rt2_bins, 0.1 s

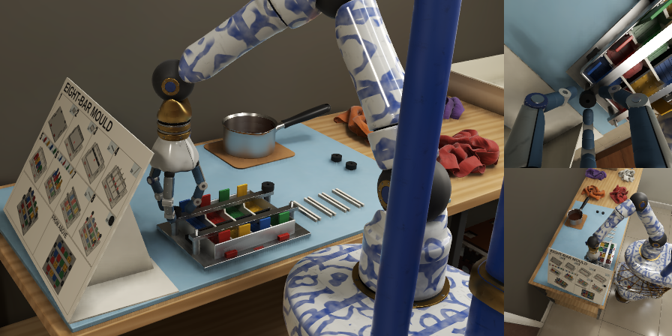R 442 212 76, 1 -1 -100, -95 -30 -1, 38, tips 0 -27 147, 23 13 147, -23 14 147. Base. Camera -595 789 701, 74 -53 -41, -57 -82 4

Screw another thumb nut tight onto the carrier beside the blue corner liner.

0 128 128 128 128 128 128 198 128 133 128 124 126 128 132 126 128 128 128 128
